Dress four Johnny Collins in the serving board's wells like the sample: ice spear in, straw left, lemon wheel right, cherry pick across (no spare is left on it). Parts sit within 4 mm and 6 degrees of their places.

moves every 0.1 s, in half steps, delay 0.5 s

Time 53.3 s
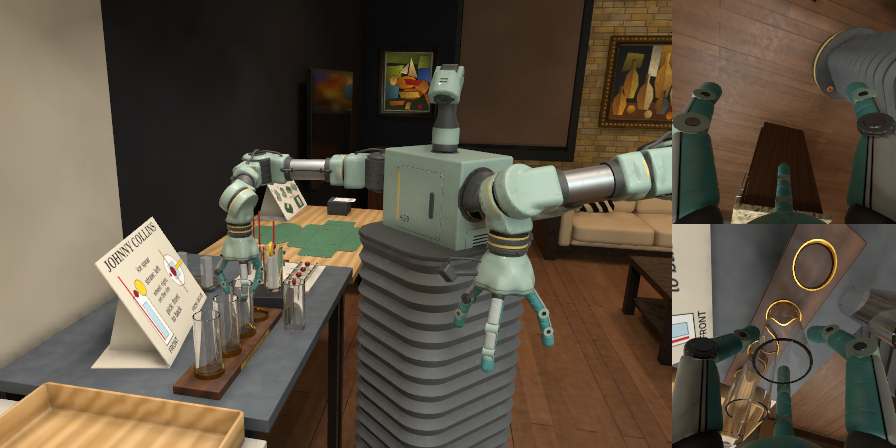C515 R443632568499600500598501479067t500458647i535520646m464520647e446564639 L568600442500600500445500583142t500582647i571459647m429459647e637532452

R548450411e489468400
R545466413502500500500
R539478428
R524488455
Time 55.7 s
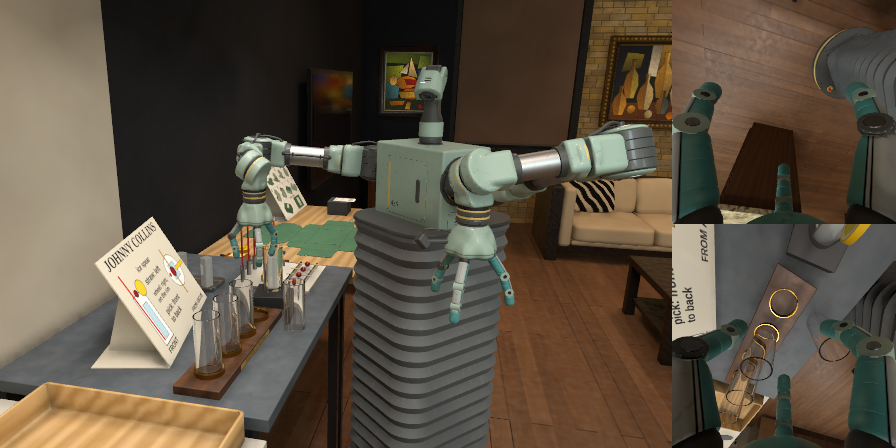C515 R449616595499600500597501478092t500446647i546527647m454527646e443555663 L564600485500600500446501584142t500582647i571459647m429459647e633531493

hold
hold
hold
hold
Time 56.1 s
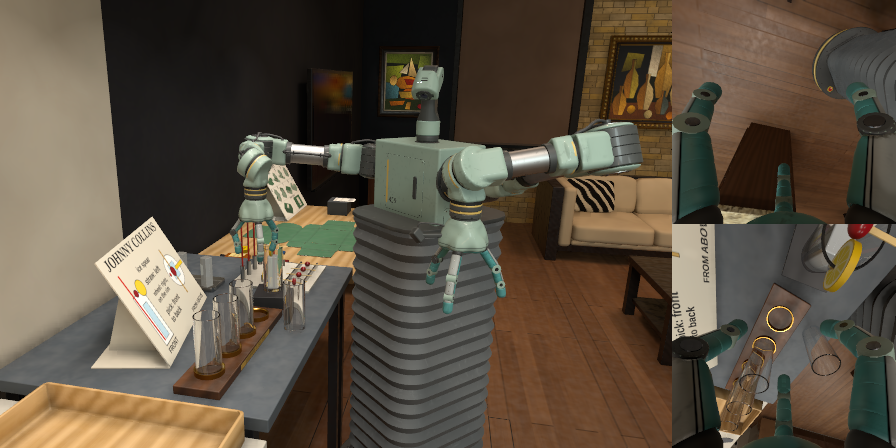C515 R449616599499600500597501477092t500446647i546527647m454527646e443555668 L563600490500600500446500584142t500582647i571459647m429459647e633531498

hold
hold
R511498495500498500500 L502498500
R523498491500496500500
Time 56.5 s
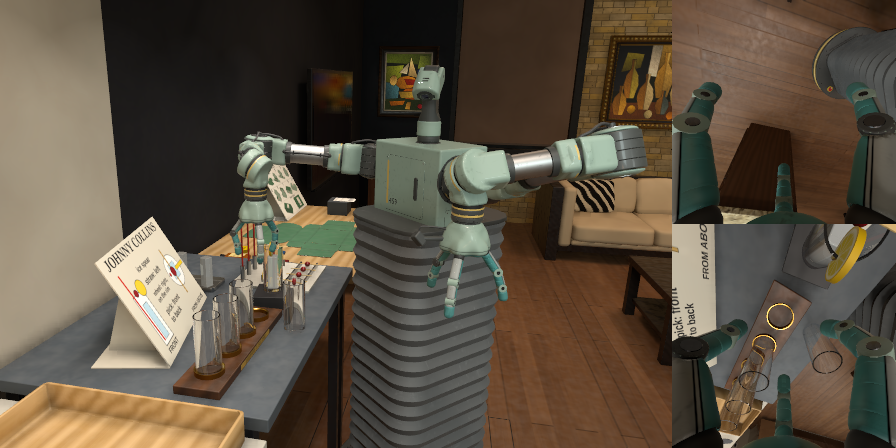C515 R449616599499600501597501477092t500446647i546527647m454527646e443555669 L564600489500600500446500584142t500582647i571459647m429459647e633531498

R547498482500492500500
R568502470500488500500
R590512459498486500500
R601522450498484498500
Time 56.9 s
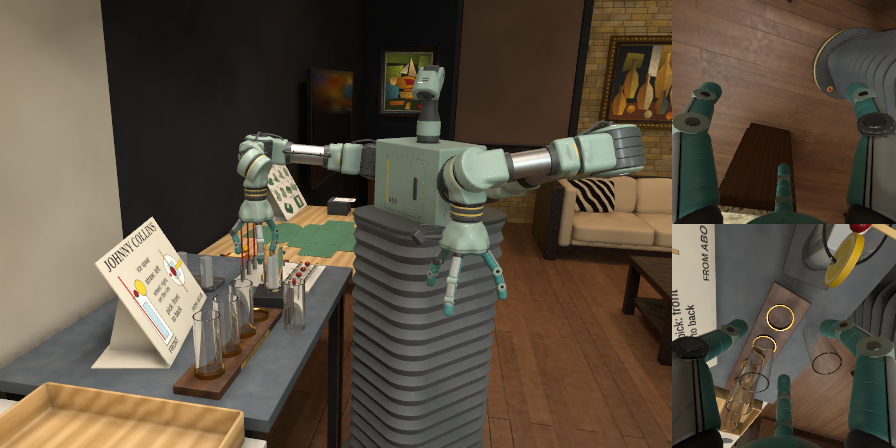C515 R449616599499600501597501477092t500446647i546527647m454527646e443555669 L563600489500600500446500584142t500582647i571459647m429459647e633531498

R601532450498482498500
R593536453500484498500
R575534465500486500500
R555526477
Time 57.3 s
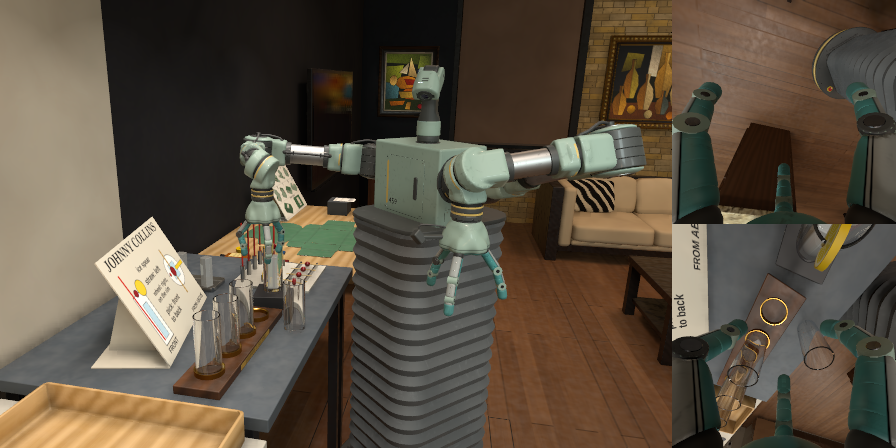C515 R457616595499600501598501482092t500446647i546527647m454527646e442555663 L564600490500600500446500584142t500582647i571459647m429459647e633531498

R534516488498494500500
hold
hold
hold
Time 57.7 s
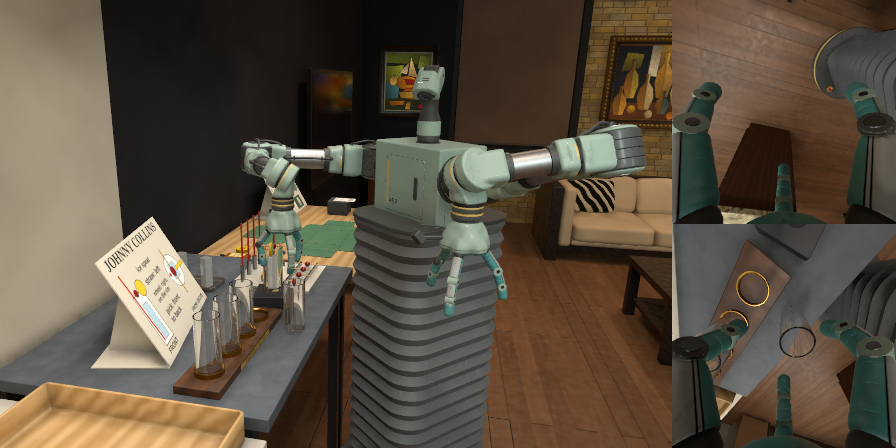C515 R471622587500600501600500491092t500446647i546527647m454527646e443559652 L564600489500600500446500584142t500582647i571459647m429459647e633531498

hold
hold
hold
R499498504
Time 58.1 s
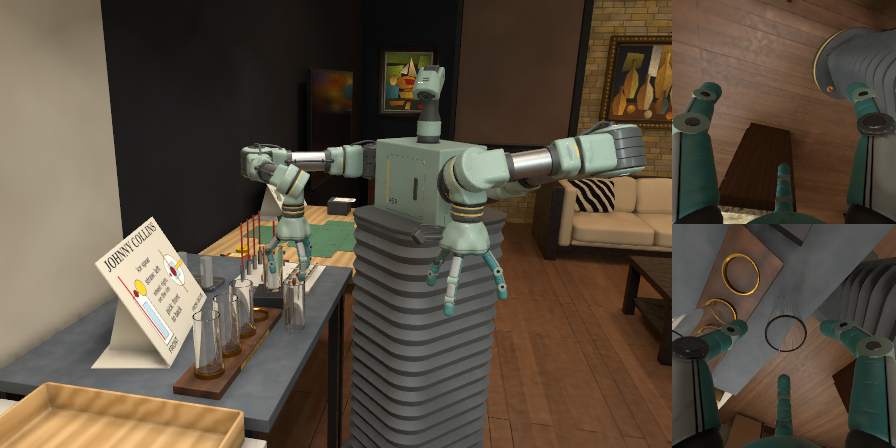C515 R475624585500600500600500493092t500446647i546527647m454527646e444561648 L564600489500600500446500584142t500582647i571459647m429459647e633531498

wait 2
R499504506t500505500i496498500m505497500
R501510506
R501522506t500505500i496498500
R503532506t500505500i496498500m504498500
R501542506t500505500i496497500m504498500
R501548506t500505500i496497500m504498500
R501548504t500505500i496497500m504498500
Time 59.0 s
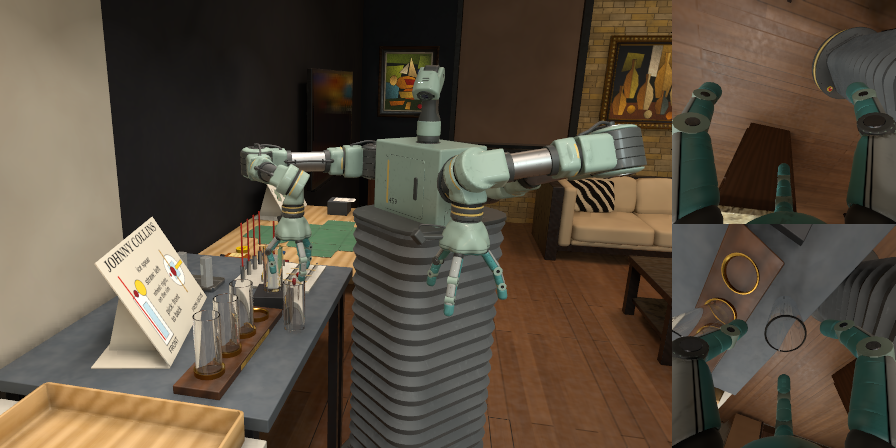C515 R475624585500600500600500493088t500448647i545526647m455526646e444562649 L564600489500600500446500584142t500582647i571459647m429459647e633531498

R501546504500502500500t500505500i496498500m504498500
R502536502t500505500i495498500m504497500
R502528502t500505500i495498500m504497500
R502516502500500500500t500505500i496498500m504497500
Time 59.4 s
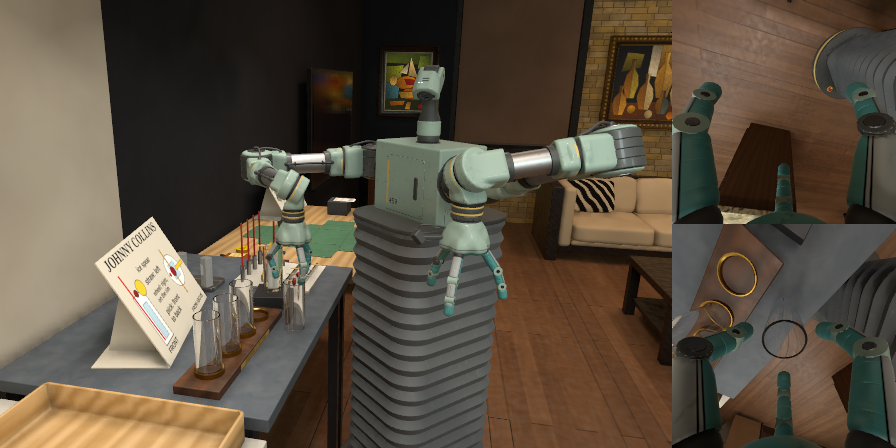C515 R475629586500600500600500493076t500454647i540523647m460523646e444565649 L564600489500600500446500584142t500582647i571459647m429459647e633531498

Rt500505500i496497500m504498500
Rt500506500i496497500m504498500
Rt500501500i496497500m504498500
R501498504t500503499i498499499m502499499
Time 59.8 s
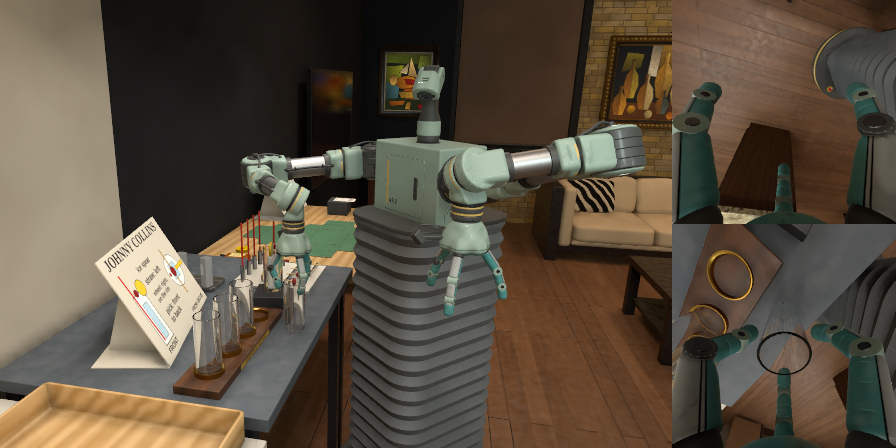C515 R475636586500600500600500493066t500460647i536521647m465520647e444570649 L564600489500600500446500584142t500582647i571459647m429459647e633531498

Rt500507498i492496498m508496498
Rt500512497i487493496m513493496
Rt500513496i486492495m515492495
hold
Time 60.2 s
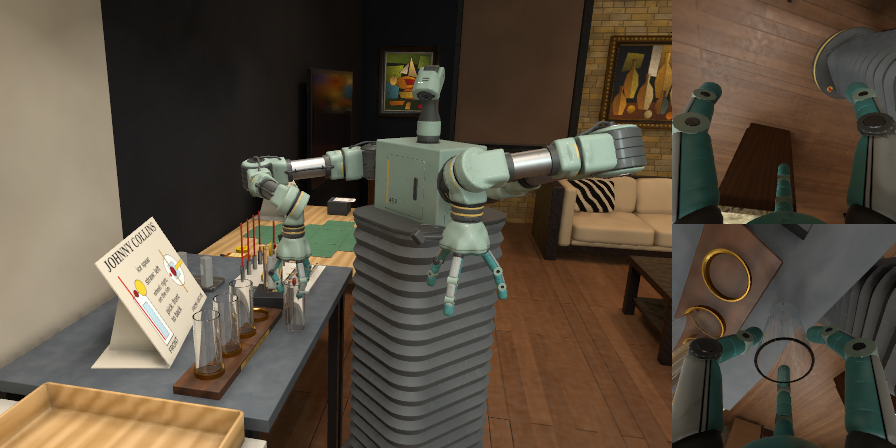C515 R475638586500600500600500493057t500464647i532518647m468518647e444571649 L564600489500600500446500584142t500582647i571459647m429459647e633531498

R502490502
R502480502t500511497m514491496
R500456502
R498430502
R487404506500502500500
R475386509500504500500
R452380514500508500500
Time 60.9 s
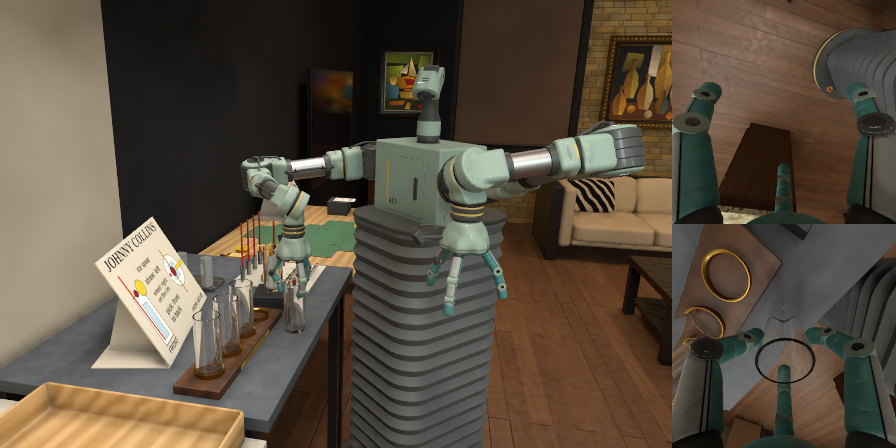C515 R475637586500600500600500493055t500466646i531518646m469518646e444570649 L564600489500600500446500584142t500582647i571459647m429459647e633531498

R431384519500510500500
R412388523500512500500
R404394526500514500500
R402404526500514500500
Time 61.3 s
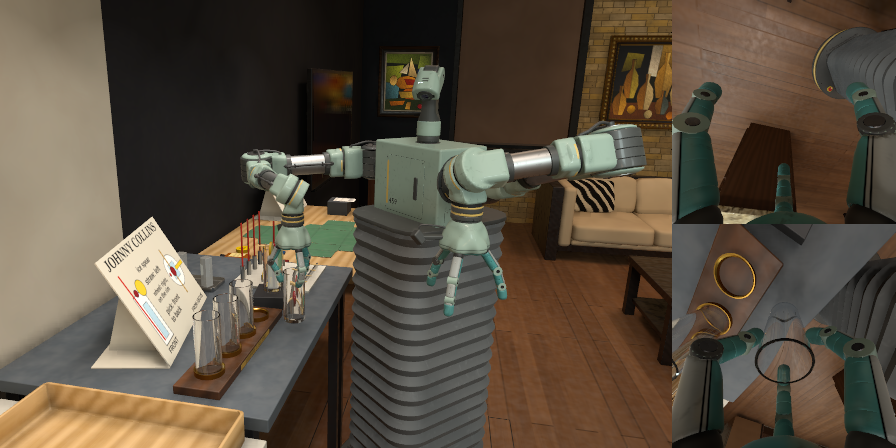C515 R474626586500600500600500492055t500466646i531518646m469518646e444563650 L564600489500600500446500584142t500582647i571459647m429459647e633531498

R408424527500514500500
R425464523500512500500
R441506519
R464552512500506502500
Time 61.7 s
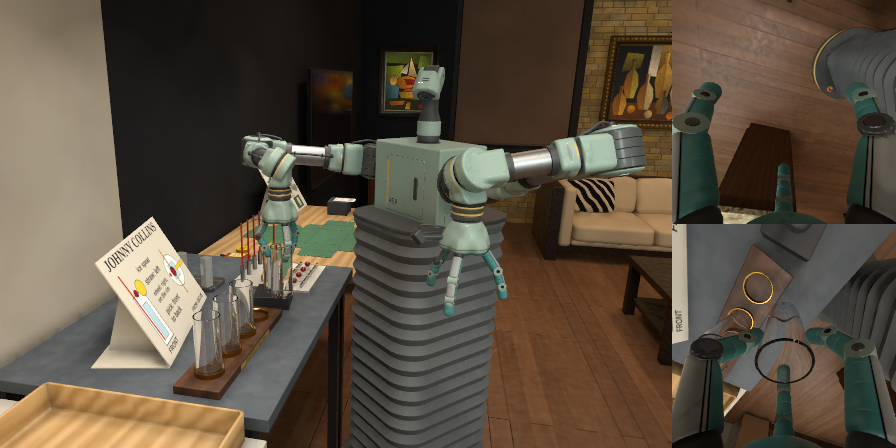C515 R463610589500600500599500487055t500466646i531518646m469518646e443551657 L564600489500600500446500584142t500582647i571459647m429459647e633531498

R481584508
R493602505
R499602504
R501584504i487491496m515492495
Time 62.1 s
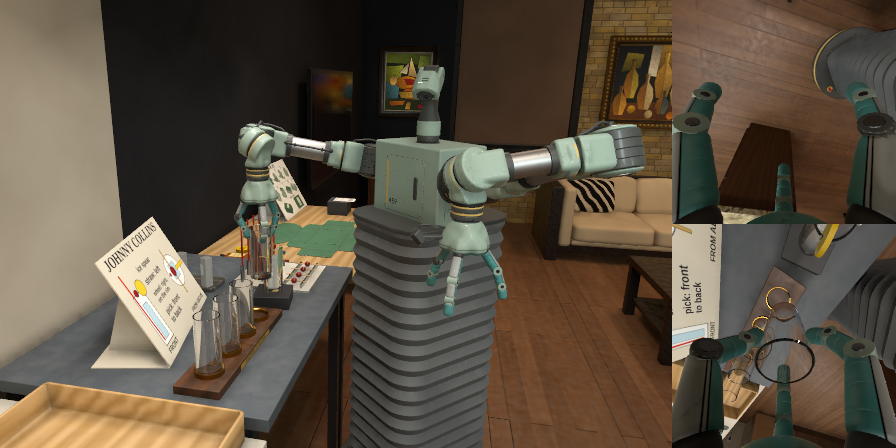C515 R450602592501600500598499480055t500466646i531518646m469518646e444546662 L564600489500600500446500584142t500582647i571459647m429459647e633531498

R503562504
R504536502
hold
R502504502
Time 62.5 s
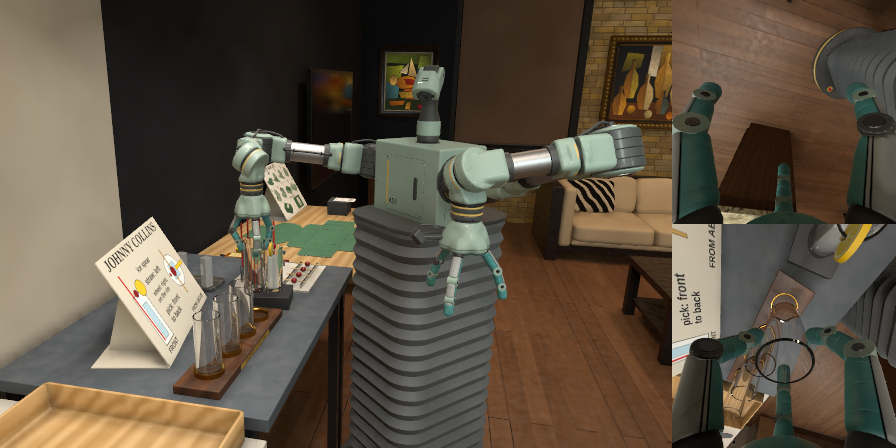C515 R447615593500600501598500479055t500466646i531518646m469518646e443554663 L563600489500600500446500584142t500582647i571459647m429459647e633531498

hold
hold
hold
R501500504
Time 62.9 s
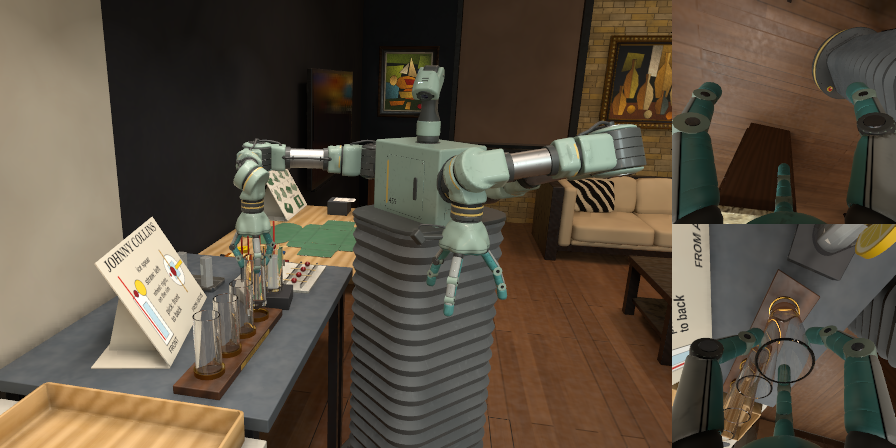C515 R448624593500600500598500479055t500466646i531518646m469518646e442560663 L564600489500600500446500584142t500582647i571459647m429459647e633531498

R501504504
R501514504498500498500
R501520504
R501526504
R502526502
R502526502
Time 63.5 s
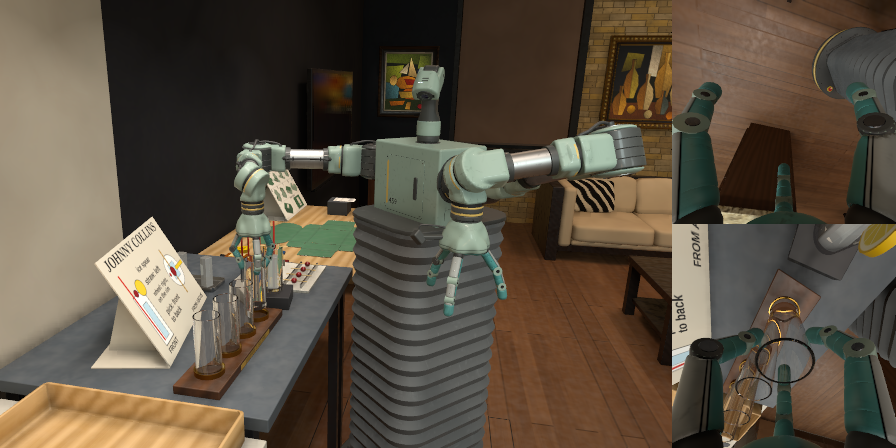C515 R448624593500600500598500479055t500466646i531518646m469518646e442560663 L564600489500600500446500584142t500582647i571459647m429459647e633531498

R502524502
R502518502
R499512504
hold
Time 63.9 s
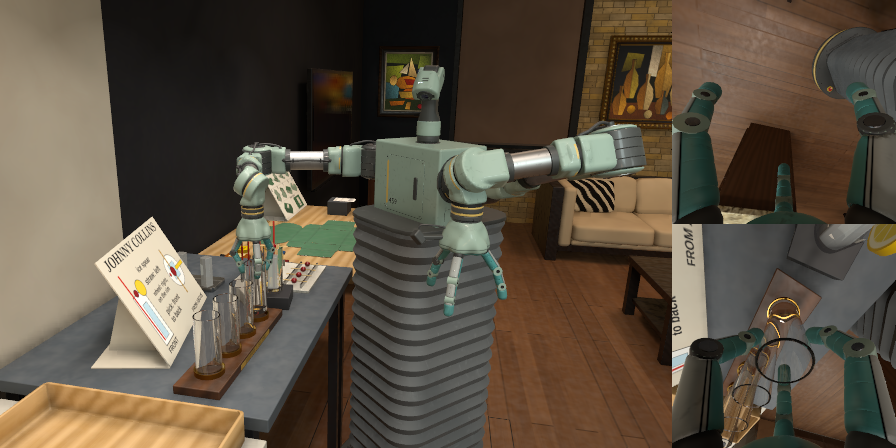C515 R448628593501600500598499479055t500466646i531518646m469518646e442563663 L564600489500600500446500584142t500582647i571459647m429459647e633531498

hold
hold
R502498502
hold
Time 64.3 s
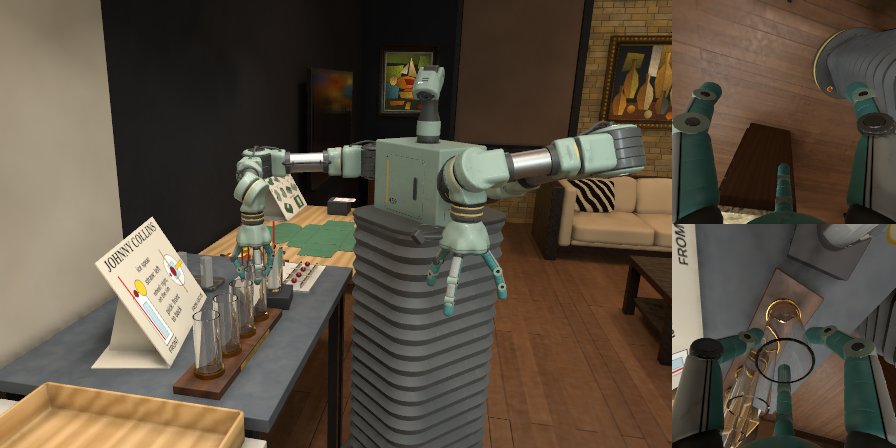C515 R448632593501600500598499479055t500466646i531518646m469518646e442565663 L564600489500600500446500584142t500582647i571459647m429459647e633531498

hold
Rt500506499i493496498m507495498
Rt500499500i499500500m500500501
Rt500498500i501501500m499501500
Rt500497500i502501500m498501500
R501492504t500497500i503502500m497502500
R501482504t500492500i507504500m493504500
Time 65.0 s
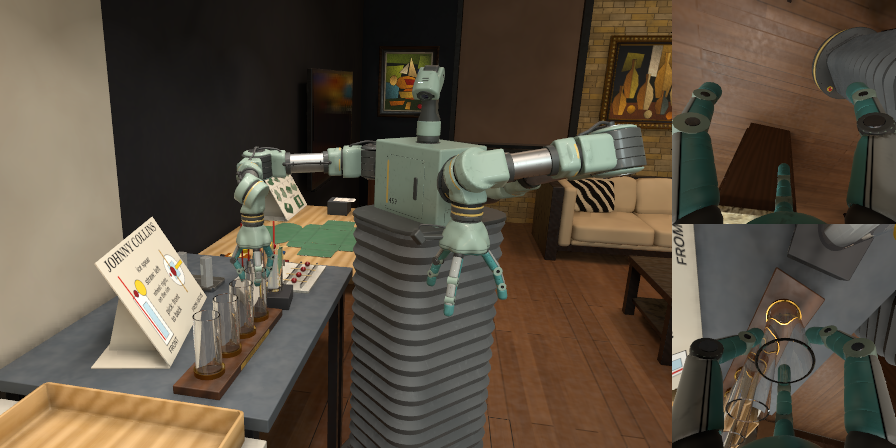C515 R448632593501600500598499479059t500464647i533519647m468519647e442565663 L564600489500600500446500584142t500582647i571459647m429459647e633531498

R501466504t500490500i509505500m492505500
R502450502i507504500
R500438502t500495500
R500434502
R501442504m499500500
R501456504
R501472504
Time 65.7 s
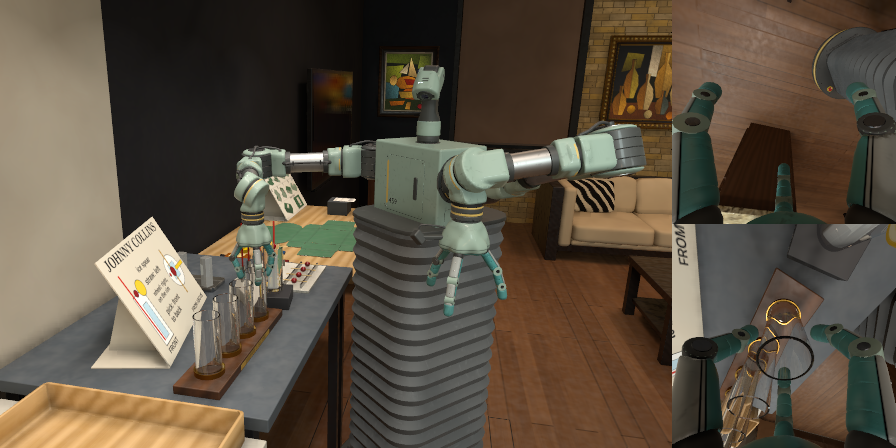C515 R448630593501600500598499479075t500455647i539523647m461523647e442563663 L563600489500600500446500584142t500582647i571459647m429459647e633531498

hold
hold
hold
hold
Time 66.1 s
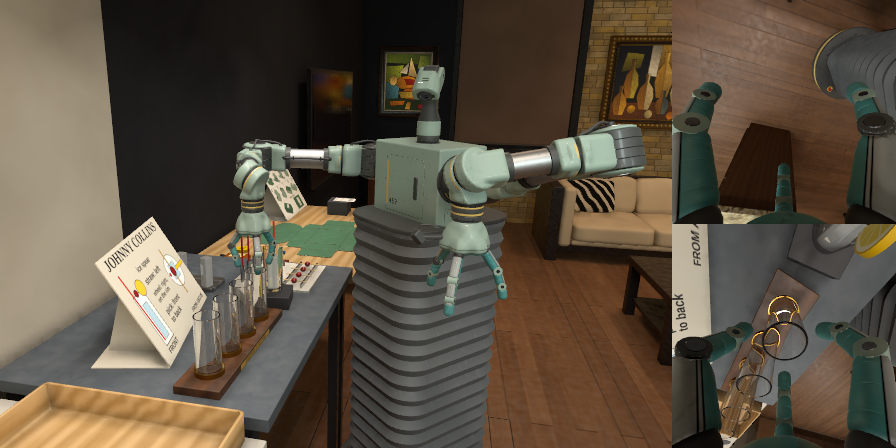C515 R448621593501600500598499479080t500452647i542524647m459524647e442558664 L564600489500600500446500584142t500582647i571459647m429459647e633531498

R492492513500502502500t500504500i496498500m504498500
R483484526500504502500t500512500i490494500m510494500
R465468550501508506500t500512500i490494500m510494500
R449454572501512506500t500512500i490494500m511494500
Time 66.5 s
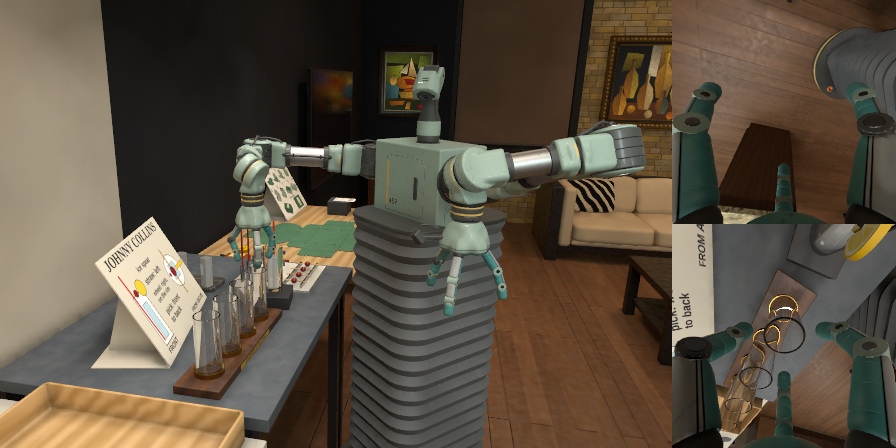C515 R448619593501600500598499479080t500452647i542524647m459524647e442557664 L564600489500600500446500584142t500582647i571459647m429459647e633531498

R436444591503514510500t500503499i497498499m504498499
R426444604503518510500t500507498i492495498m508495498
R422458609503518510500t500501500i499499500m501499500
R419480611505520511500t500505499i494497499m506497499
R417510612505520511500t500500501i500500501m499500501
